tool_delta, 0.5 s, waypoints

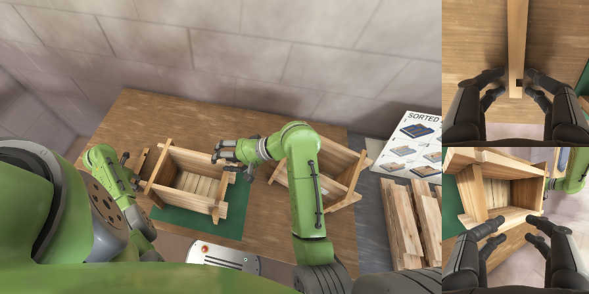R 5 572 281, -69 71 16, -69 -70 15, 34, tips 19 -25 147, 18 25 147, -18 25 146, -18 -25 146. L -387 831 290, 0 100 0, 98 0 -20, 36, tips 18 26 147, 18 -26 147, -18 -26 147, -18 26 146. Base. Head 13 60. Camera 845, 0 87 50, 100 0 0

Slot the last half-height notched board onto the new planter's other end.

R435510525485516488504t500498500i500502500m500502500r500498500 L500500501500500500482t500490500i500509500m500510500r500493501 B500500500
